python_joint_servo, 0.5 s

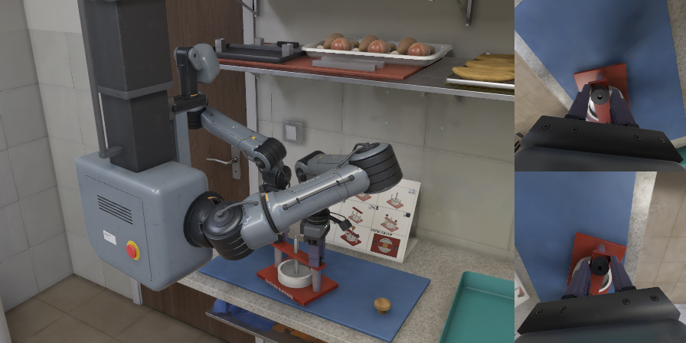R joints 120 42 -123 123 -69 12 59, 407 -212 134, 0 0 -100, -95 -31 0, 38. L joints 113 0 -113 95 -65 21 63, 434 -43 134, 0 0 -100, 85 -52 0, 38. Torso joints 430. Base. Camera -685 -994 951, 68 63 -38, 67 -74 -3
right.servo_j([2.099, 0.736, -2.139, 2.155, -1.198, 0.212, 1.036])
right.gripper.move(0.038)
left.servo_j([1.979, 0.009, -1.976, 1.666, -1.135, 0.372, 1.107])
left.gripper.move(0.038)
torso.move(0.430)
base.move(0.000, 0.000, 0.000)

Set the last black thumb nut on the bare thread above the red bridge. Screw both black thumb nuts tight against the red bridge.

right.servo_j([2.162, 0.707, -2.218, 2.159, -1.132, 0.237, -0.047])
left.servo_j([1.925, 0.030, -1.907, 1.655, -1.215, 0.327, 2.176])
torso.move(0.428)
